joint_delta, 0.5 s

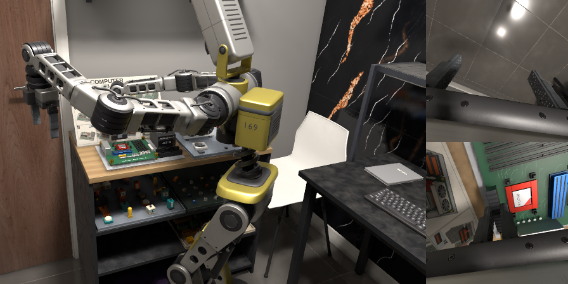R joints 79 9 -89 40 84 -81 -18, 591 -113 64, -1 0 -100, -77 64 1, 13. L joints 122 68 -102 81 -81 109 -98, 432 444 332, 0 0 -100, -92 38 0, 110. Torso joints 406. Base. Camera -401 1226 798, 34 -84 -41, -91 -40 7

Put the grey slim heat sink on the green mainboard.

R492502498504492514498488 B500500500
